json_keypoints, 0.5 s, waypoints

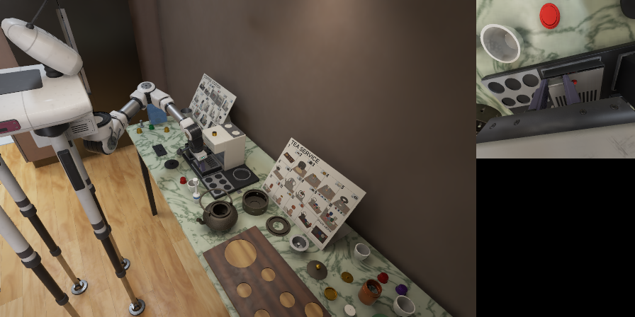R 639 -134 70, 13 -1 -99, 1 100 0, 29. Base. Camera 193 -1096 964, 45 64 -62, 84 -54 4
{"arm": {"points": [622.8, -133.8, 188.7, 638.3, -159.0, 69.9, 638.9, -109.9, 69.7]}, "base": [0.0, 0.0, 0.000]}

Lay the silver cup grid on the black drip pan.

{"arm": {"points": [622.7, -133.9, 182.7, 638.3, -163.9, 63.8, 639.0, -104.8, 63.7]}, "base": [0.0, -0.3, 0.000]}
